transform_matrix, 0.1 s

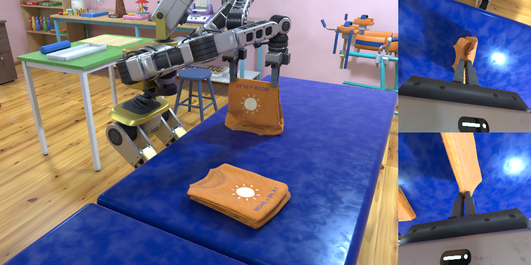R 484 59 201, 0 0 -100, -5 100 0, 6. L 321 51 201, 0 0 -100, -4 100 0, 6. Base. Camera 924 -1173 615, -48 77 -43, 85 52 -1
right matrix: -0.999 -0.046 -0.003 0.484 -0.046 0.999 0.003 0.059 0.003 0.003 -1.000 0.201; gripper: 0.006
left matrix: -0.999 -0.044 -0.002 0.321 -0.044 0.999 0.001 0.051 0.002 0.001 -1.000 0.201; gripper: 0.006
base: 0.000 0.000 0.000

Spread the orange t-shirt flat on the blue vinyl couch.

right matrix: -0.999 -0.047 -0.002 0.483 -0.047 0.999 0.003 0.073 0.002 0.003 -1.000 0.210
left matrix: -0.999 -0.045 -0.003 0.320 -0.045 0.999 0.002 0.065 0.003 0.002 -1.000 0.210; gripper: 0.005
